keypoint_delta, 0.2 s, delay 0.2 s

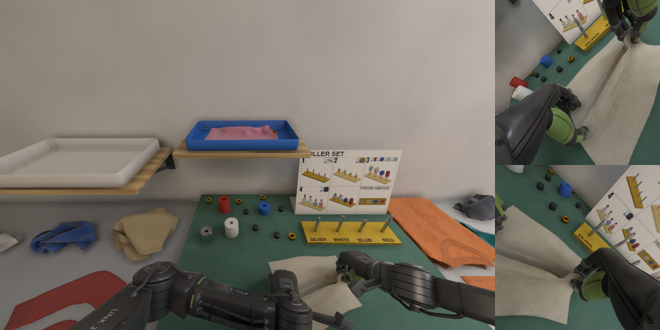R 301 579 272, -1 100 1, -14 -1 99, 0, tips 17 44 122, 21 58 126, 4 53 124, -13 49 122, -28 51 109. L 112 596 225, 1 100 4, -14 4 -99, 40, tips 14 -20 124, 21 -75 125, 4 -76 125, -12 -77 122, -28 -79 109. Base. Head 0 32. Camera 612, 0 52 85, 100 0 0

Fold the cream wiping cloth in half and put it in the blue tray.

R500500500t504536477i499473487m501489494r500500500l500500500 L498490500500500496501498507t501506501i500500500m500500500r500500500l500500500 B500500500 E501500
